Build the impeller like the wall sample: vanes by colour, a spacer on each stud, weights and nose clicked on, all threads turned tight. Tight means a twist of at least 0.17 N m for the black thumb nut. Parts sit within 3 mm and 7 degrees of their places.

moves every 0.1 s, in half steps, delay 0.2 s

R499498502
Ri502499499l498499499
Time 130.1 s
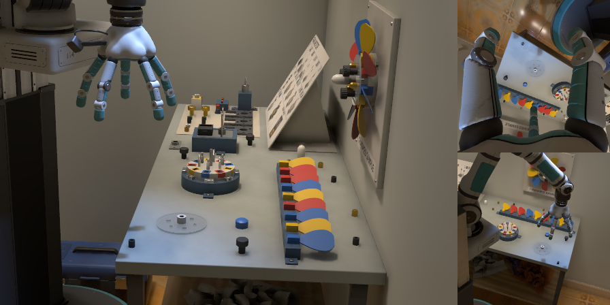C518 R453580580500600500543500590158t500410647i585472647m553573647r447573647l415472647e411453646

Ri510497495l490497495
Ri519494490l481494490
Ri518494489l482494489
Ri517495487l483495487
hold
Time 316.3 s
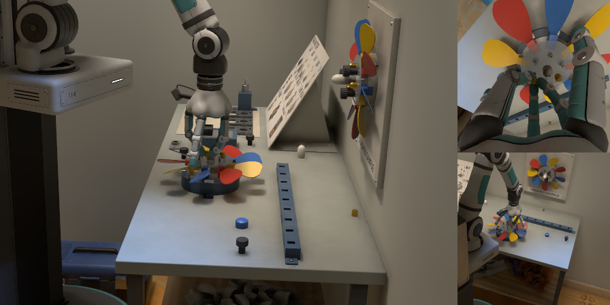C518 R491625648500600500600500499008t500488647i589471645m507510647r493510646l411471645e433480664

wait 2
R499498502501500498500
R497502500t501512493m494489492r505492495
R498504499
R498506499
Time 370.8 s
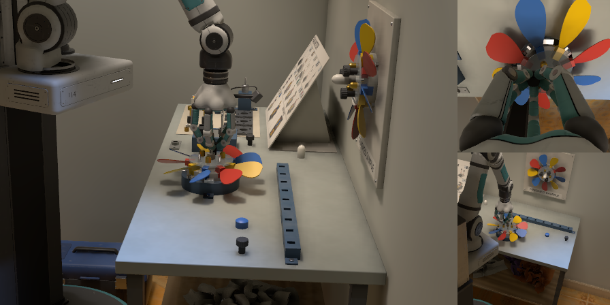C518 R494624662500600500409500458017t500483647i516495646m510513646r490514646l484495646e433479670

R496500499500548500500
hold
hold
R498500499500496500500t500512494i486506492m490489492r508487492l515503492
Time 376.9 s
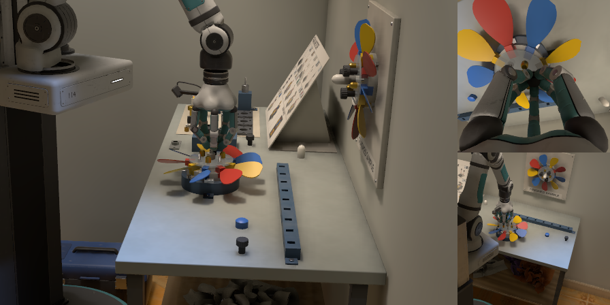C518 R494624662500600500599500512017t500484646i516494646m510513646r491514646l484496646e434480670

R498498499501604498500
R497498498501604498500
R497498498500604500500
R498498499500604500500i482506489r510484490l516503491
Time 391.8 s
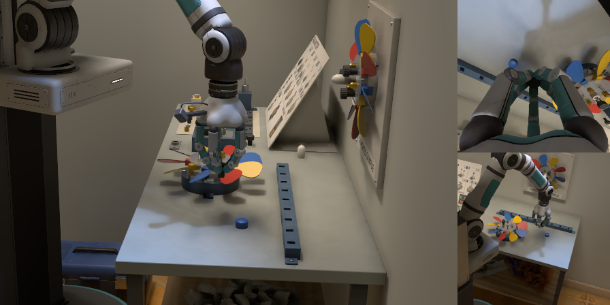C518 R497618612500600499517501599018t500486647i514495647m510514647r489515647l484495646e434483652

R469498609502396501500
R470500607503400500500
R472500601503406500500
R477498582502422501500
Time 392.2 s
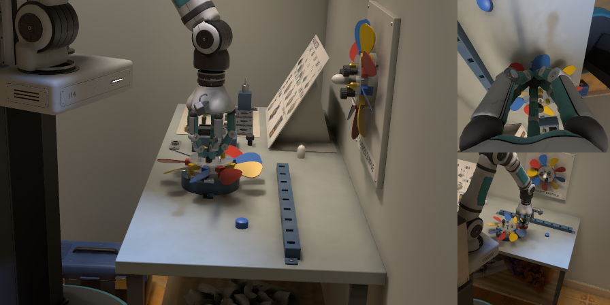C518 R490618636500600499443501582018t500486647i514495647m510514647r489515647l484495646e428478663

R481498556502446501500
R489502529503470500500
R496508509
R499508502500498500500
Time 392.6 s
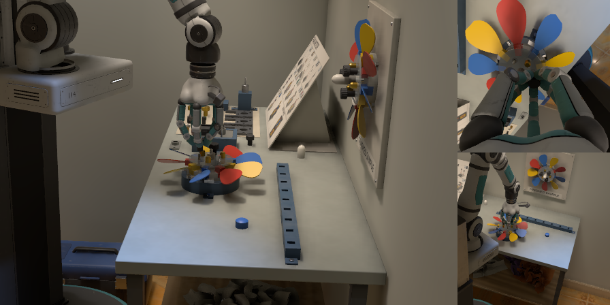C518 R486618652500600500410500544018t500486647i514495647m510514647r489515647l484495646e424476668

R498502499500500500500
hold
hold
hold
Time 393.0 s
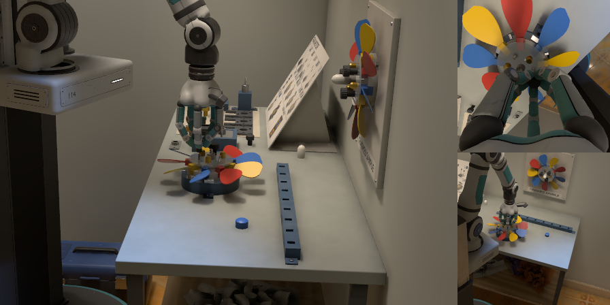C518 R486620653500600500409500541018t500486647i514495647m510514647r489515647l484495646e425476667

hold
hold
R497500498
hold
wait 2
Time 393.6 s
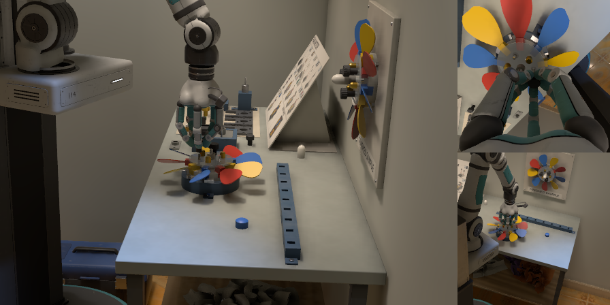C518 R486620653500600500409500541018t500486647i514495647m510514647r489515647l484495646e426476667

R500498497
R500500497
R498504499i482507489l517507489
R498506499
R498512499
R498516499
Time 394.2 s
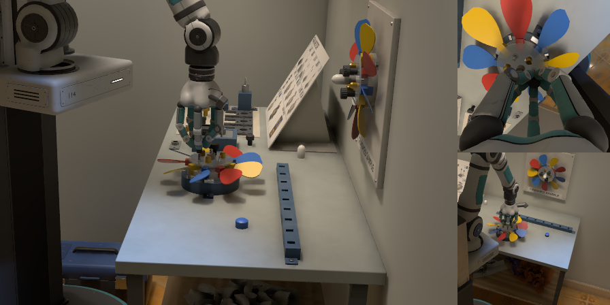C518 R486621653500600500409500541018t500486647i514495647m511514647r489515647l484495646e427477667

R496514499
R496506499
hold
hold
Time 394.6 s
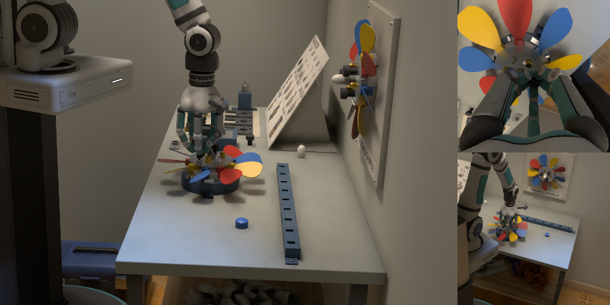C518 R486623653500600500409500541018t500486647i514495647m511514647r489515647l484495646e429478667

R497502498500530500500
R497502498500560500500
R496502499500584500500
R494502498500598500500
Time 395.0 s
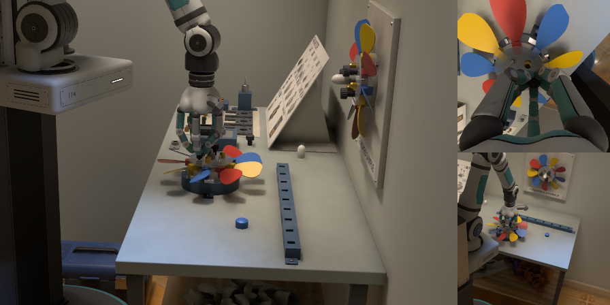C518 R486624652500600500420500560018t500486647i514495647m511514647r489516647l484496646e429478666

R494502498500606500500
R494502501500608500500
R494502501500606500500
R494502501500606500500i483508489m487484488l517506489
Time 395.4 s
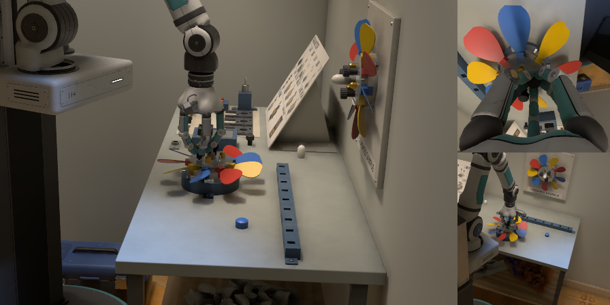C518 R485624652500600500483500598018t500486647i514495647m511514647r489515647l484495646e429477666

R494502501500608500500
R496502502500608500500
R496502502500606500500
R496502502500606500500
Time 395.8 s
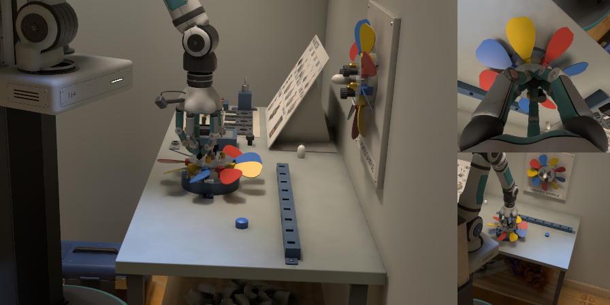C518 R485624653500600500558500582018t500486647i514495647m511514647r489515647l484495646e428477667

R498502503500606500500
R499502502500606500500
R499502502500606500500
R499502502500608500500
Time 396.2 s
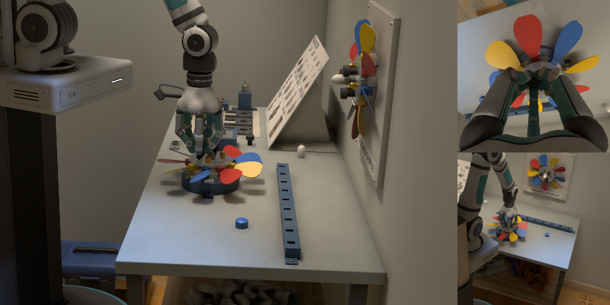C518 R485624653500600500599500517018t500486647i514495647m511514647r489515647l484495646e428477667

R499502502500608500500
R500502500500606500500
R500502500500606500500
R500502500500606500500
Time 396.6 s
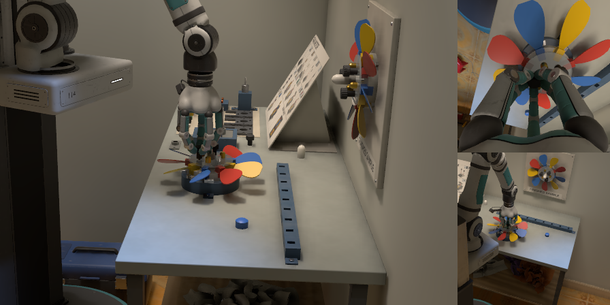C518 R485624654500600500581500442018t500486647i514495647m511514647r489515647l484495646e429477667

R501502498500606500500
R501502498500608500500
R501502498500608500500
R500502497500606500500
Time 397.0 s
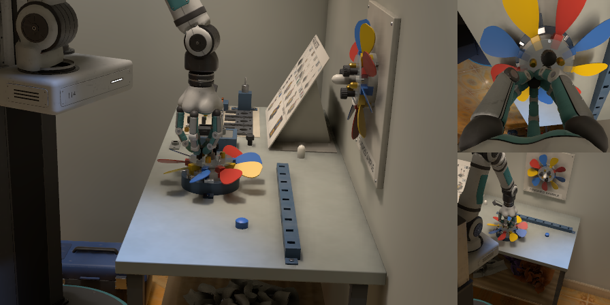C518 R486624654500600500516500401018t500486647i514495647m511514647r489515647l484495646e429478667

R500502497500606500500
R500502497500606500500
R498502496500606500500
R498502496500608500500
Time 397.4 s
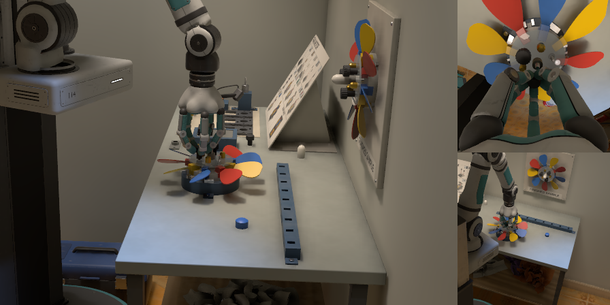C518 R486624653499600500434500425018t500486647i514495647m510514647r489515647l484495646e429478667

R498502496500608500500i483509489m486484488r514484488l518505489
R497502498500596500500
R497502498500580500500
R497502498500552500500
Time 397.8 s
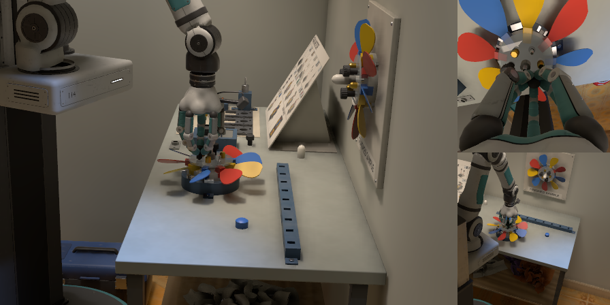C518 R486624653500600500402500482018t500486647i514496647m510514647r489515647l484495646e429478667

R497502498500522500500
hold
hold
R496502499500498500500t500509496i489506494m491489493r509489493l512504494
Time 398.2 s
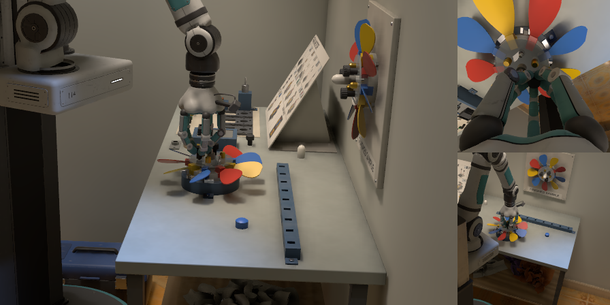C518 R486624653500600500400500505018t500486647i514496647m510515647r489515647l484495646e429478666

R497502500500490500500t500502499i497501499m498497499r502497499l503501499
R497498500500468500500t500499500i501500500m500501500r500501500l499500500
R497496500500444500500
R497494500500420500500t500500499m500500499r500501499
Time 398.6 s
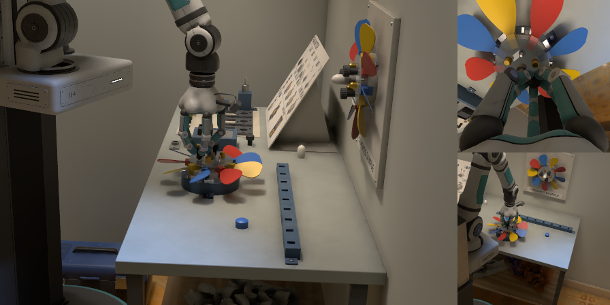C518 R486624653500600500400500494021t500485647i515495648m511516648r487516648l483494647e429478667

R497490500501404498500t500499499i501500499m501500499l500500499
R496490502501396498500t500497499i503499499m503502499r499503499l497499499
R496492502500396500500t500493499i506497499m504504499r497505499l494498499
R497496500500396500500t500494500i505498500m502503500r498503500
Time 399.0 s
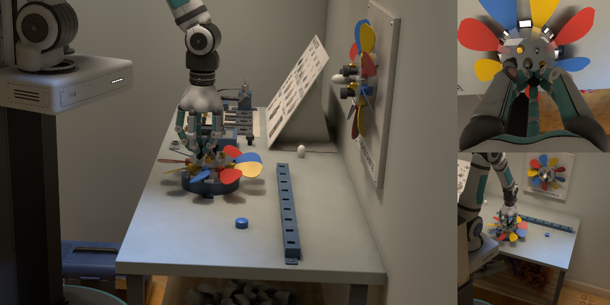C518 R486622653500600500426500433024t500483647i517495647m512517647r487518647l481494646e428477667

R497498500500396500500t500497500m500501500r499501500l497499500
R496498499500396500500i501500500m499499500r501498500l500500501
R496498499500396500500r502498500l502501501
R497498498500396500500r502498500
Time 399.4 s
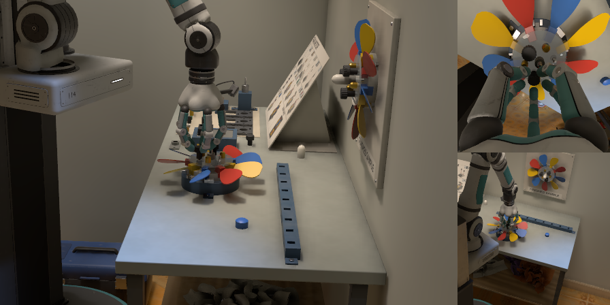C518 R486622653500600500494500400031t500477646i521493647m513519646r485520646l477492646e427477667

R497500498500396500500
R497500498500396500500
R497498498502396501500
R497498498500396500500
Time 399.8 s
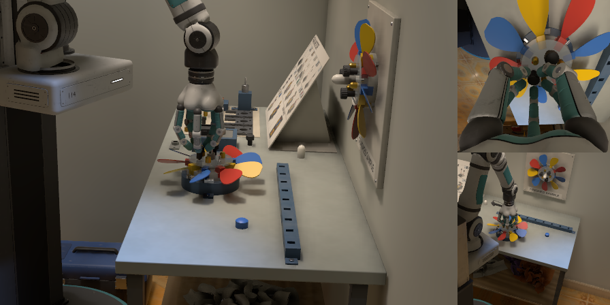C518 R485622653500600499566500425029t500477646i521493646m513518646r487518646l479493647e427477667

R498498499500396500500
R498498499500396500500
R498498499500396500500
R498498499500396500500
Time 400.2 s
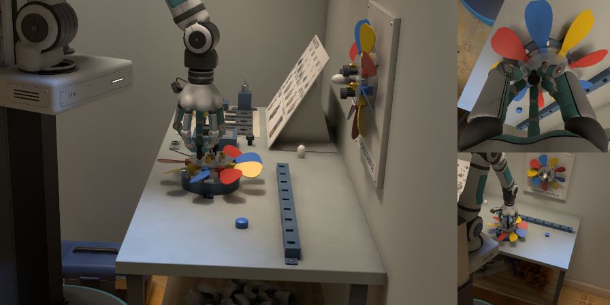C518 R486622653500600500600500493029t500477646i521493646m513518646r487518646l479493647e427477667

R497498500500396500500
R497500500500396500500
R498500499500396500500
R498498499500396500500
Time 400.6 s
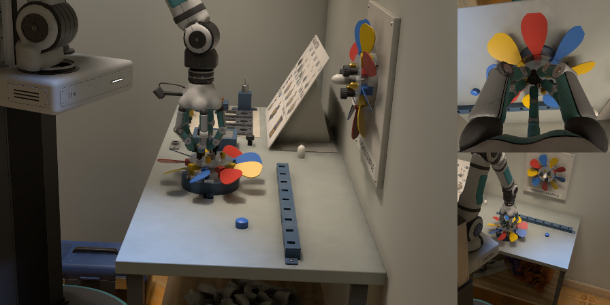C518 R485622653500600500576500565029t500477646i521493646m513518646r487518646l479493647e427477667

R497498498500396500500
R496498499500396500500
R496498499500396500500
R497498500500396500500
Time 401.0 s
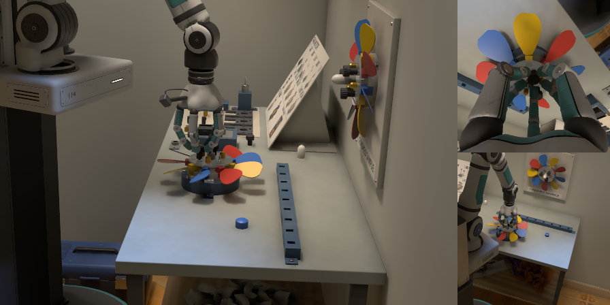C518 R485622653500600500508500600029t500477646i521493646m513518646r487518646l479493647e427477667

R498500499500396500500
R498500499500396500500
R497502498500402500500
R497506498500416500500
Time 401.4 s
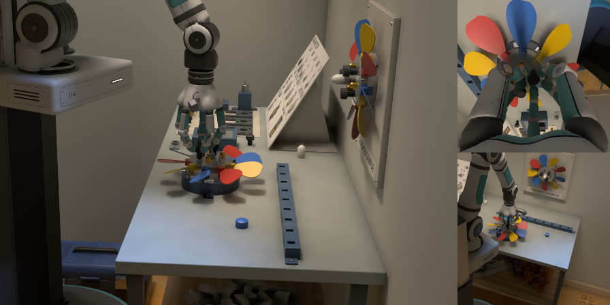C518 R485622653500600500436500577029t500477646i521493646m513518646r487518646l479493647e428477667

R498506499501440498500
R498502499501470498500
hold
hold
